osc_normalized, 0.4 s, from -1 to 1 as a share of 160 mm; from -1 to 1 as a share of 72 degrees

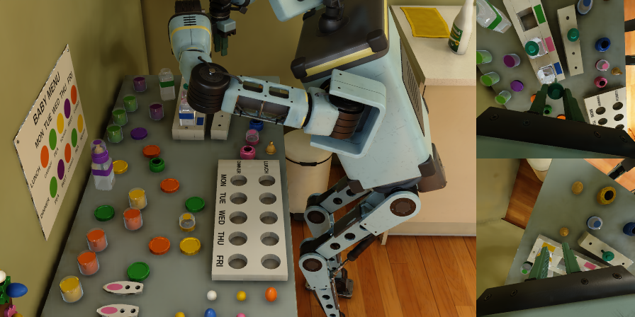R 484 -238 158, 0 -1 -100, -77 64 -1, 26. L 507 31 202, -1 0 -100, -93 37 1, 30. Base. Camera 92 1408 1050, 15 -76 -63, -98 -20 0

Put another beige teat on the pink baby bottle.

[-0.518, -0.110, -0.279, 0.000, 0.000, 0.000, 0.52, 0.156, 0.004, -0.009, 0.002, -0.002, 0.000, 0.63, 0.000, 0.000, 0.000]
